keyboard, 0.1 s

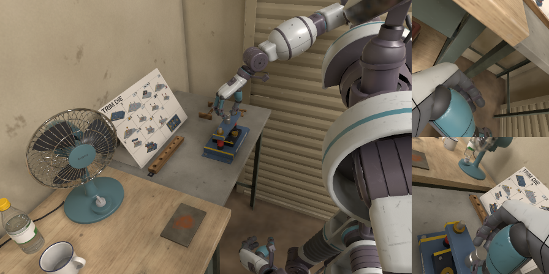R 72 669 1011, -4 100 0, -94 -3 -33, 26, tips 21 35 153, 33 81 154, 8 81 154. L 167 917 546, 47 39 79, 84 -49 -25, 40, tips 21 -27 153, 30 -88 155, 6 -88 154. Base. Camera 1695, -2 62 78, 100 4 0

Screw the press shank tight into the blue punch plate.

R> a1 q6 z2
